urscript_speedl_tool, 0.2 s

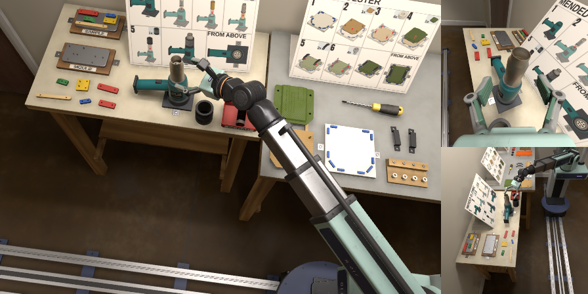R -34 884 610, -73 42 54, 48 -24 84, 80. Base. Camera 1860, 7 92 39, 100 -7 0

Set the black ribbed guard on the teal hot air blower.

speedl(in_tool([-0.028, -0.013, -0.048, 0.29, -0.54, -1.72]), a=5)
rq_move(42)
set_base([0.000, 0.000, 0.00])
